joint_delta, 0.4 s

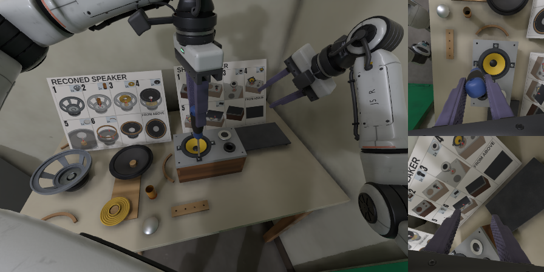R joints 63 3 -19 72 -136 96 55, 652 -34 251, 37 51 -78, -27 -74 -62, 57. L joints 107 34 -83 99 -73 104 -161, 431 136 291, 0 1 -100, 76 65 0, 33. Torso joints 365. Base. Head 18 46. Camera 146 25 536, 66 22 -72, 31 -95 0

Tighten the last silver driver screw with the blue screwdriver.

R499500500499500499500500 L525502470494520483827468 B500500500 E500500
